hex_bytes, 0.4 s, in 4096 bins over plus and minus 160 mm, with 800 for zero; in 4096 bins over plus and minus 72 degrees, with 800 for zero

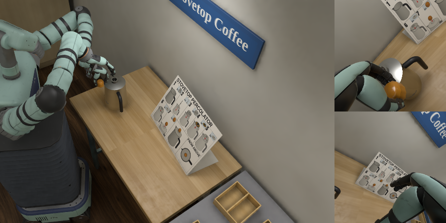R -221 953 980, 0 100 0, 99 0 14, 81, tips 13 -10 103, 18 89 104, 3 90 105. L -265 1162 1126, -14 99 -10, -81 -17 -56, 30, tips 13 -18 105, 20 -61 105, 5 -60 105. Base. Camera 1390, 5 77 63, 100 -7 0

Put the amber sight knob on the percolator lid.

80B80580280080080000080080080080080080080080080077A4AD6F17F78AC3D8CDA800800800800800800800800800800800800
